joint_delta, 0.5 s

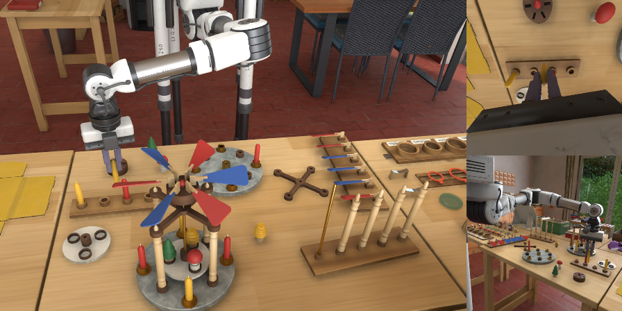R joints -29 101 97 101 80 81 87, 721 -184 106, 1 0 -100, -39 92 0, 13. Torso joints 654. Base. Camera 1466 88 703, -80 2 -59, -1 100 5

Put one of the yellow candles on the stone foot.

R324539448729479493445496 B500500500
